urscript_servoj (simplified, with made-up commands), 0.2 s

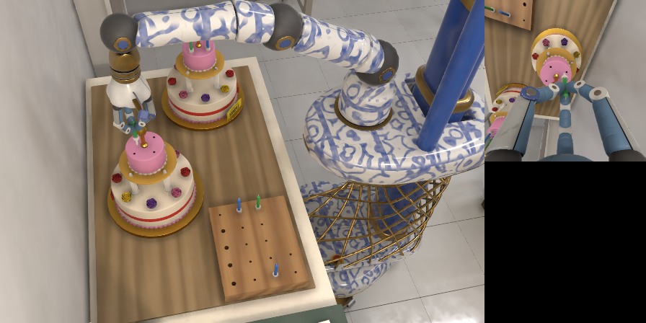R joints -13 50 -14 37 11 90 19, 670 92 353, 7 1 -100, 97 -24 6, 3, tips 0 -10 146, 8 5 146, -8 4 146. Torso joints 534. Base. Camera 580 899 1217, -12 -60 -79, -98 19 0
servoj([-0.2290, 0.8679, -0.2403, 0.6447, 0.1905, 1.5734, 0.3274])
rq_move(250)
set_thumb([0.000, -0.010, 0.146])
set_index([0.008, 0.005, 0.146])
set_middle([-0.008, 0.004, 0.146])
set_torso([0.534])
set_base([0.000, 0.000, 0.0000])

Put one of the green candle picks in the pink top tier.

servoj([-0.1980, 0.9479, -0.2476, 0.5502, 0.2041, 1.5879, 0.3896])
rq_move(255)
set_thumb([0.000, 0.001, 0.140])
set_index([-0.005, -0.003, 0.137])
set_middle([0.006, -0.003, 0.138])
set_base([0.000, 0.000, 0.0001])
